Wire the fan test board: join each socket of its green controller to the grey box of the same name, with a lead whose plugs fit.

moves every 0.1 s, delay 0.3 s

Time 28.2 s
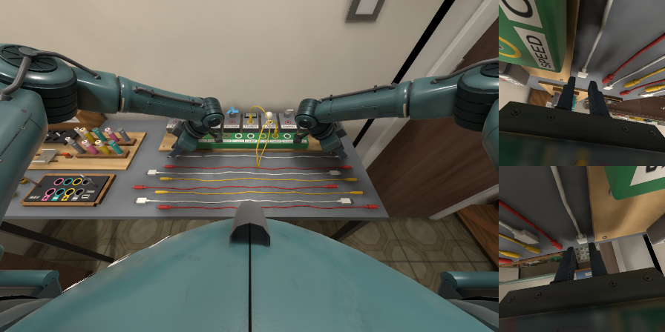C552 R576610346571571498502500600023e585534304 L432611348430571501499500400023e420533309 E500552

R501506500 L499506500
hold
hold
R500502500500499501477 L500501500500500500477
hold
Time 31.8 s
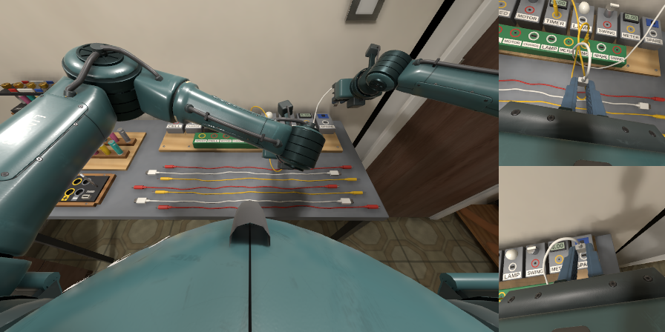C552 R570583381502571570600499498016e613535282 L521593334502572570600501496016e450532310 E500552

R500522499
R500512500
R500505500
L500500500
hold
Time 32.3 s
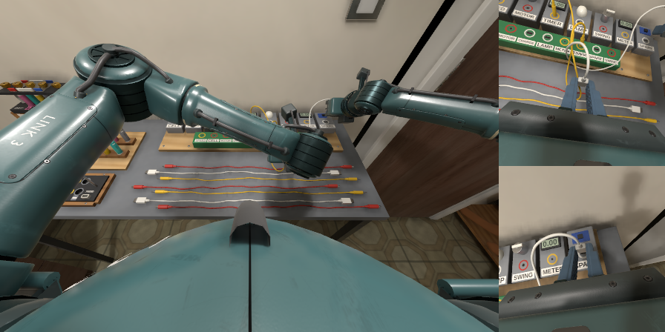C552 R570596381501570571600501498016e612540283 L522593334503570571600499497016e450533310 E500552

R500500500
R499502501
R498504502
R498506502
R499507501500500499500
R500508500
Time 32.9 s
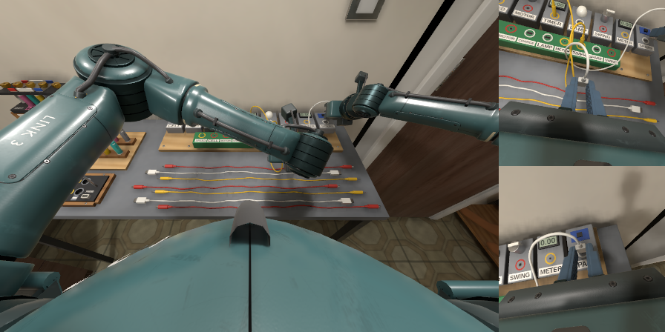C552 R570597381501570571600501497016e612540284 L522593334503570571600499497016e450533310 E500552

R500509499
R500512499
R500515498
R500516498
R500517498
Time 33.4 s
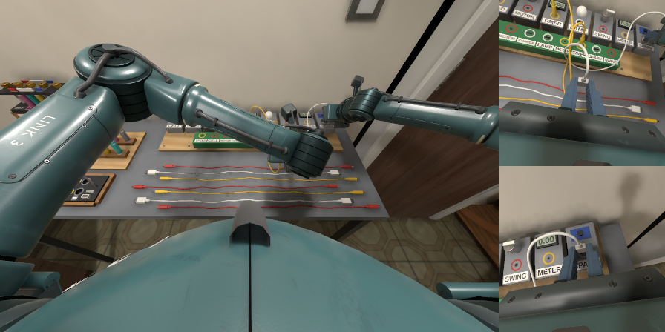C552 R570600382502570572600500497016e611542284 L522593334503570571600499497016e450533311 E500552

R500515498
hold
hold
R500511498
R500508499
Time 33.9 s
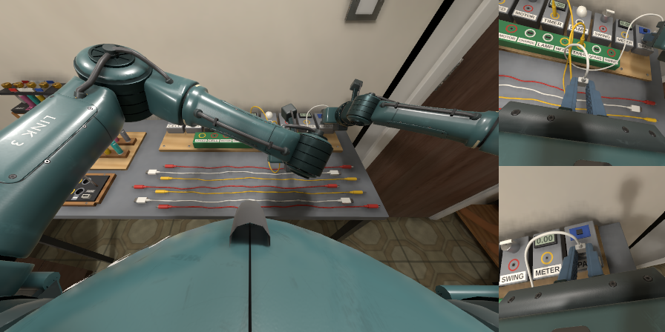C552 R570602382502568573600500497016e611543285 L522593334503570571600499497016e451533311 E500552

R500504499
R500500499497500500510
R500499499
hold
hold
R500499500
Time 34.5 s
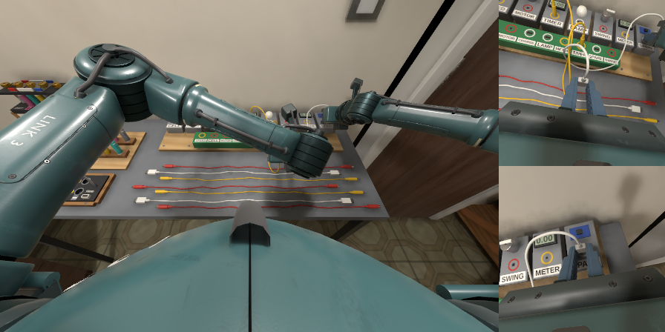C552 R570602381502570571600500497024e611542284 L522593334503570571600499497016e450533310 E500552

R500496498
R500490494
R501482489e507489493
R500475484500500500493 L500499500
R500472479499499499500 L501497503
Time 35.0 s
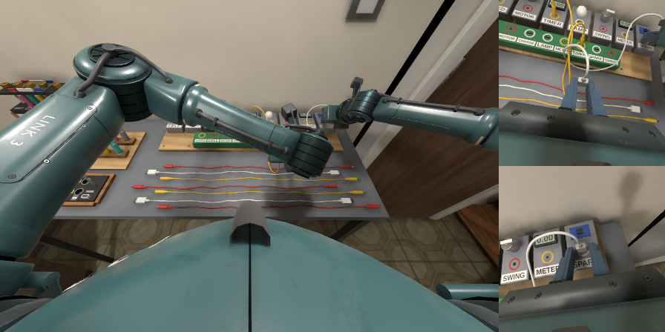C552 R569600381502571571600500497026e612542283 L522593334503570571600499497016e450533310 E500552

R501473475497497498500 L502492509
R506478470493493493500 L505482519
R511485466488489488500 L508473529
R516492463484485485500 L511472538
R519496462482484484500 L513478543500500500500
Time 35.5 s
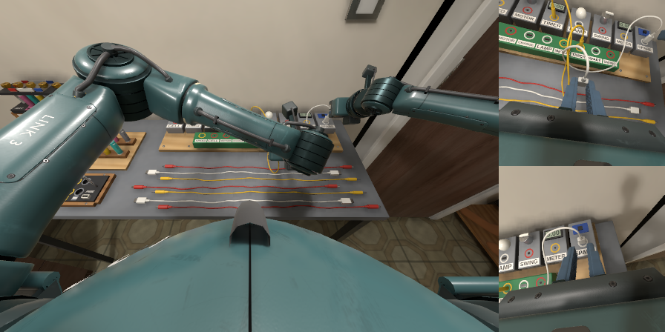C552 R570588371501572569600498500019e618535276 L523591336503570571600499497016e450531310 E500552

R520497461482483483500e508490486 L513488544e513496497
R520497461482483482500e506488487 L511498541500500500500
R520497461482483482500 L508511528
R520497462482484483500 L505524514
R519497465483484484500 L502531504
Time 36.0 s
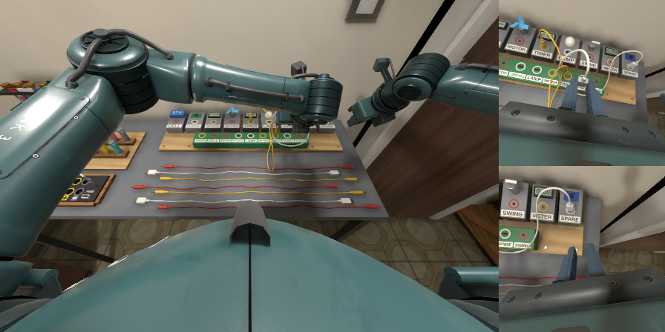C552 R578584351507588548592475531019e623530267 L528581357502570571600499498016e455529309 E500552

R517498469485486486500 L501532501
R511499480489491490500 L500530499
R505499490494496495500 L500524500
R502500497 L500514500
hold
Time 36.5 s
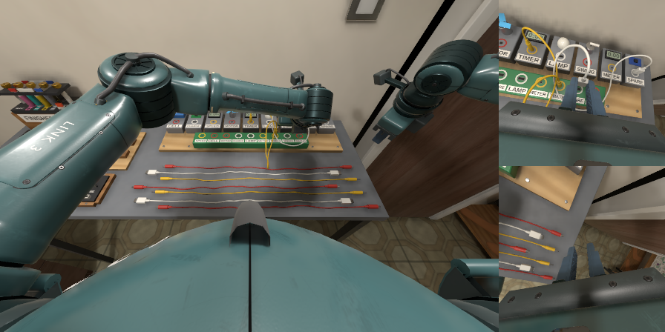C552 R587582333522594526571466562019e625528263 L530593363502570571600499497016e458538309 E500552

R500500500500500499500
R500500500
R500500500500500500500
L500500500
L500503501
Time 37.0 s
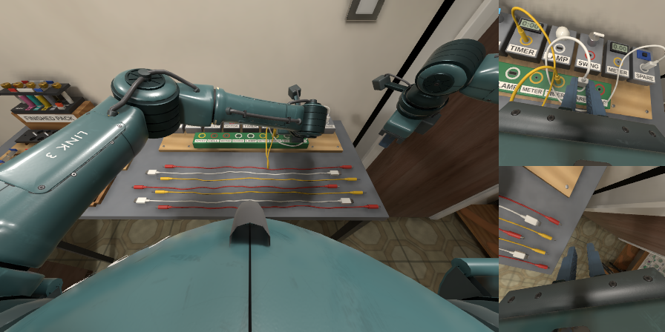C552 R588582331525594523568466565019e624528263 L530598363502570571600499497016e458540309 E500552

L500506502
L500508502499500500500
L500507501
L500508500e502501499
L500510499
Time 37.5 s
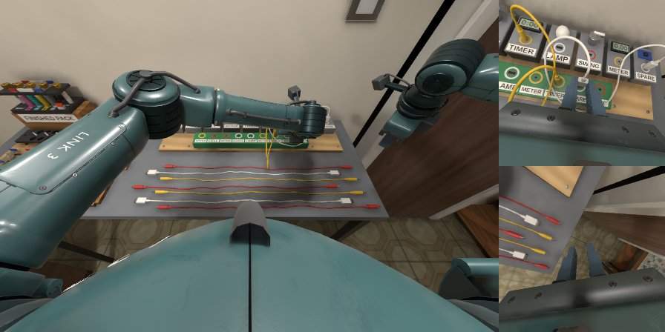C552 R588582331525594523568466565019e624528263 L530600363502570571600499497016e458541309 E500552

L500512499
L500515499
R500501501 L500516499
L500518499
hold
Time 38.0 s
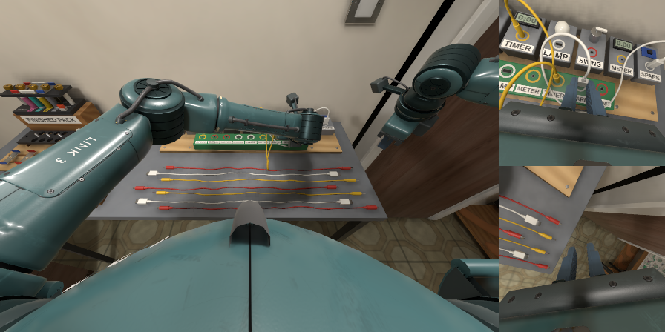C552 R588583332525594523568466565019e625528263 L530604364503569572600499497016e459544309 E500552

hold
hold
L500511499
L500507499
L500503499
L500500500497500500510
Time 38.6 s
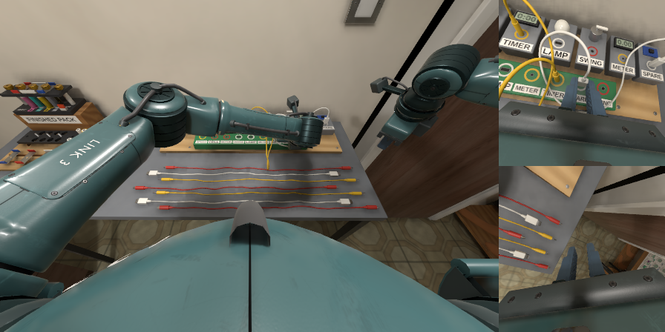C552 R588583332525594523568466565019e625528263 L531605364502569573600499497016e460544309 E500552

L500499500
L500498500
hold
L500499500
L500496497
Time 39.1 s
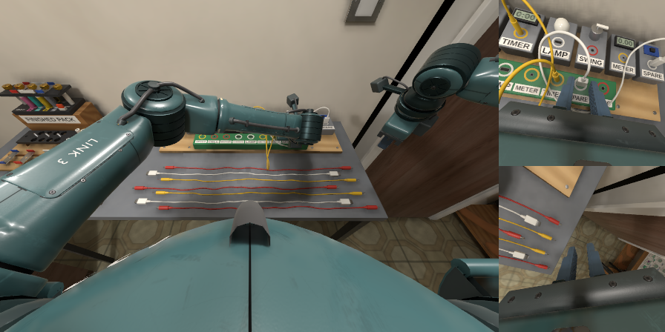C552 R588583331525594523568466565019e624528263 L530605363502571570600499497026e459544308 E500552

L499490494
L499482489
L500475484500500501493
L499470479499501502500e494479503
L495469476497504504500e490475502
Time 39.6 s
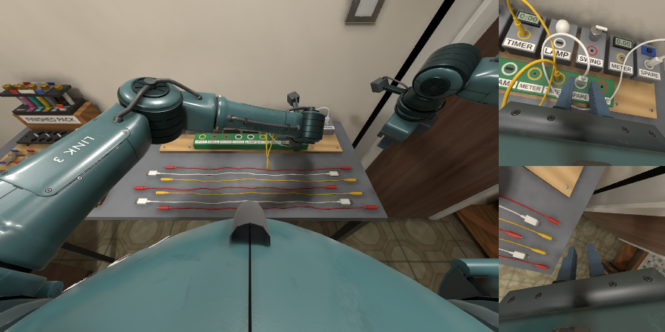C552 R588583331525594523568466565019e624528263 L530600361502571570600499498026e458542309 E500552

L484476478492509509500
L471485481487513514500
L458493486484515517500
L451500489483517518500e462488502
L448503491482518518500e462489500
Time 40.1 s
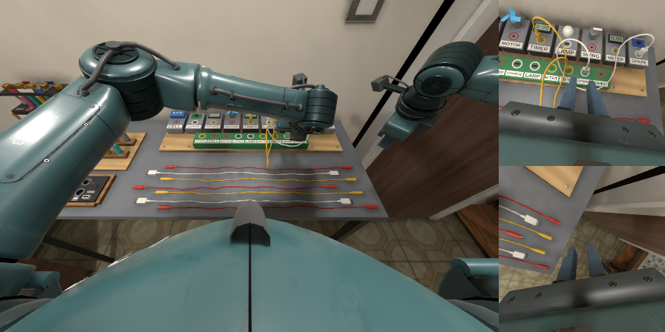C552 R588583331525594523568466565019e624528263 L524587350501578563598510486019e450530310 E500552

L448502491482518518500e465489498
R496502500498498498500 L449502491482517518500e470493497
R491503501495495495500 L449502492483517518500e474493496
R484505502491491491500 L449502492483517518500
R478507502488488489500 L449501492483517518500
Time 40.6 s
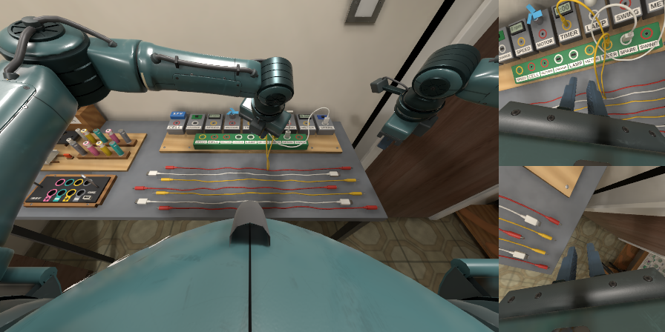C552 R587584332525594523567466566019e624528264 L498588345489592538582530451019e431525310 E500552

R474508502487487487500 L450501492483517518500
R474509503486487487500 L450502492483517518500
R476511503486487487500 L451503492483517518500
R479514503486486486500 L452504493483518518500e488497496
R485519502486486486500 L456513494483518518500e494499498
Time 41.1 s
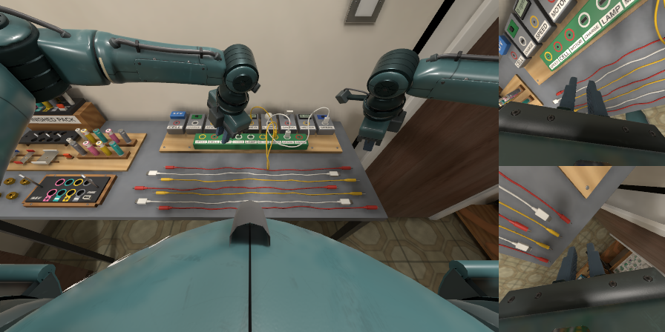C552 R577587333540591510546471584019e613525281 L472588340468593517551532420019e420523308 E500552

R489523502486486487500 L460522495483517518500
R492526502486486487500 L464529495484517518500
R493526502486486487500 L467532496484517517500
R494523502488488488500e471511518 L472530496486515516500
R495520501490490490500e475510514 L478524497489512513500
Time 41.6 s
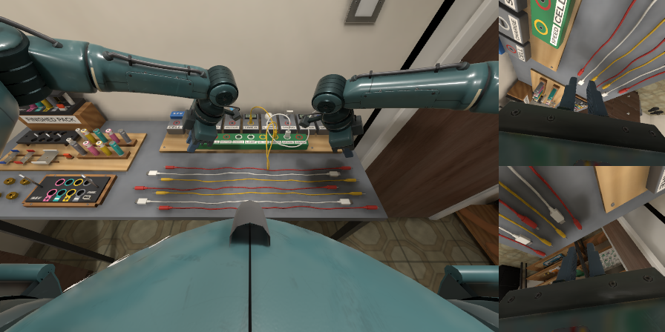C552 R569597334560580500518487597019e596528297 L450597337443582504515516402019e417525307 E500552

R497512500494494494500e485507508 L488513499494507507500
Re494503503
R500500500 L500500500500500500500
hold
R501501500 L499501500
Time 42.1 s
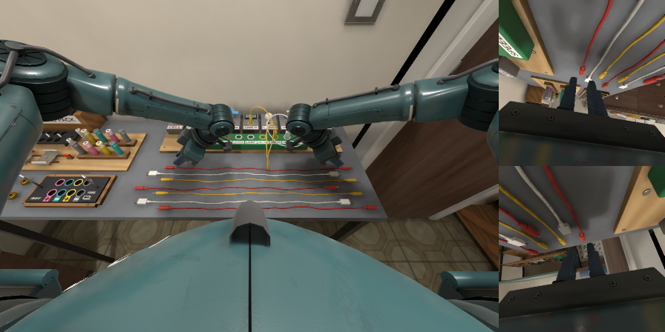C552 R567605334571570498503500600019e586532303 L440607336429571503496500400019e419531308 E500552

R507505501500499500500 L493505500
R515511501 L486511500500499500500
R521515501 L480516500499498500500
R522517500 L480518501499498500500
R517516500 L485517501
